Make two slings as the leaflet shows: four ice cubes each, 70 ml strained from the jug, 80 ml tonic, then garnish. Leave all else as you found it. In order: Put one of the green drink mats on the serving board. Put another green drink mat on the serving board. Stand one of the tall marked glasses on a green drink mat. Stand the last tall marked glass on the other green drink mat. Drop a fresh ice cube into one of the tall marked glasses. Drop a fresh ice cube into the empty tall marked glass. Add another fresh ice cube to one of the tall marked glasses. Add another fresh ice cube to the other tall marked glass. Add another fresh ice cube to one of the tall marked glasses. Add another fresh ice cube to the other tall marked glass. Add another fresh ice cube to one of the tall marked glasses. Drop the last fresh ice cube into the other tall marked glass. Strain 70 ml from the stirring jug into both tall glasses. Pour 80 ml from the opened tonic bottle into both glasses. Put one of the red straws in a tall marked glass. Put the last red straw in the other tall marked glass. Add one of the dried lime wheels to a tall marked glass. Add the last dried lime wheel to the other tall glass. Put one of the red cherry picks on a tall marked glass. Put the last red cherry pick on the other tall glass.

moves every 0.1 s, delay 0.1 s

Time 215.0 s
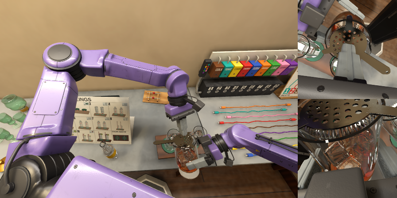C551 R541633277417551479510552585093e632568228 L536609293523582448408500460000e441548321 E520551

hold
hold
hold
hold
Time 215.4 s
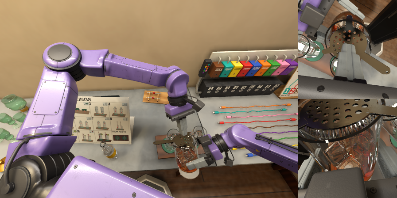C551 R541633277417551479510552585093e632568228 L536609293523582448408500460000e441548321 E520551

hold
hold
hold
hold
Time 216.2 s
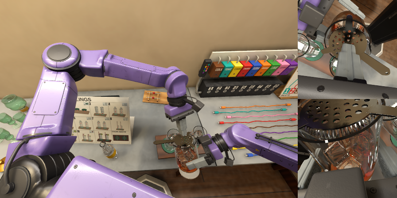C551 R540633277417551478511554584093e632568229 L536610292524582448409500458000e440548322 E520551

R498486500482501495500 L499509503
R500486499480501493500 L499508503500502500500
R501486498480501493500 L498505504
R500486498480500492500 L497503505
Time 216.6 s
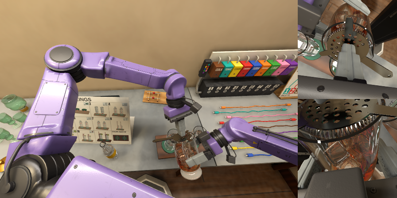C551 R540628277420551467517571569093e629563236 L535613294523582448409500459000e440550322 E520551

R500486499480500492500 L496502507
R499486500480500492500 L495502508
R499487501481500492500 L495503509
R499489501484500493500 L496503507
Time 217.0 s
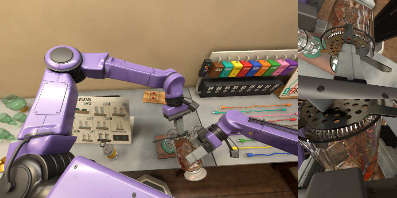C551 R540625277425550457524582553093e627559241 L534614296523582448409500459000e440550322 E520551

R499491501488500496500 L498503505
R499494501493500498500
hold
hold
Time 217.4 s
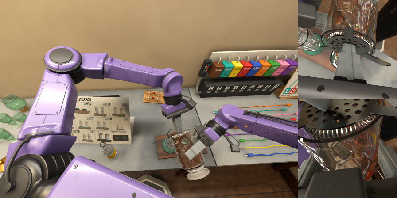C551 R540622277428547449530587539093e624556246 L533615298523582448409500459000e439551322 E520551

hold
hold
hold
hold
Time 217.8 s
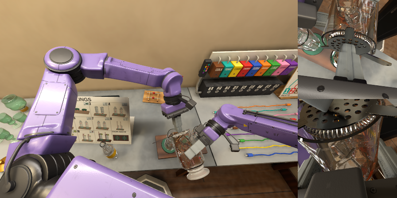C551 R540622277429547448530587539093e623556246 L533615298523582448409500459000e439551322 E520551

hold
hold
R500499500502500501500e503503496 L500499498
R500500500504500503500e505506494 L500499497
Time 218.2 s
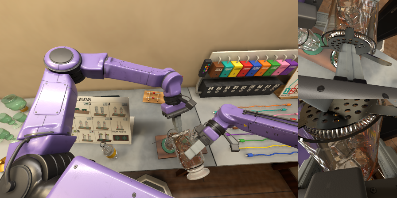C551 R540622277429547448530587539093e623556246 L533615298523582448409500459000e439551322 E520551

R501504499510500505500 L501498494
R501507498514500507500 L503497491
R501509498518501508500 L504497489
R500508499518501509500 L504498490
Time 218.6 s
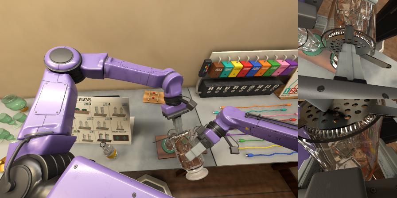C551 R540624277427549453526584548093e626558243 L534614297523582448409500459000e439551322 E520551

R500506500514500507500 L503498492
R500504500509500505500 L502499494
R500501500505500502500
hold
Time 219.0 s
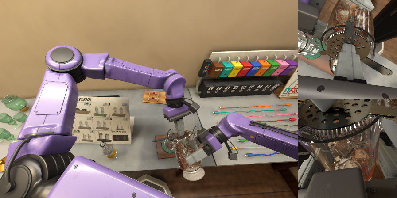C551 R540627277422551463519575563093e629562238 L535614294523582448409500459000e440550322 E520551

hold
hold
hold
R500498500499500501500
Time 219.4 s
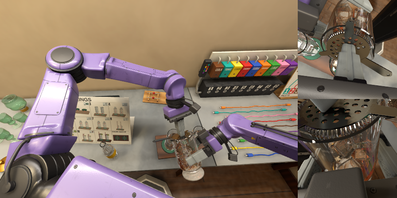C551 R540628277422551464519574565093e629562237 L535614294523582448409500459000e440550322 E520551

hold
hold
hold
hold
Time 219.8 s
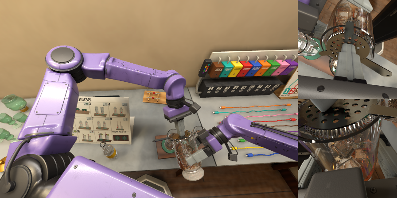C551 R540628277422551464519574564093e629562237 L535614294523582448409500459000e440550322 E520551

hold
hold
hold
hold
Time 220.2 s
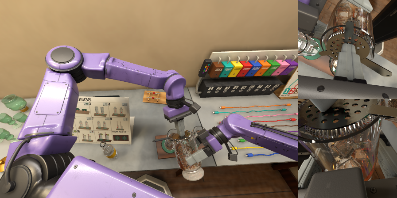C551 R540628277422551464519574564093e629562237 L535614294523582448409500459000e440550322 E520551

hold
hold
hold
hold
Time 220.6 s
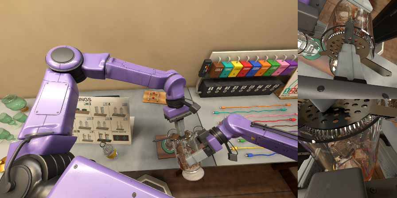C551 R540628277422551464519574564093e629562237 L535614294523582448409500459000e440550322 E520551

hold
hold
hold
hold
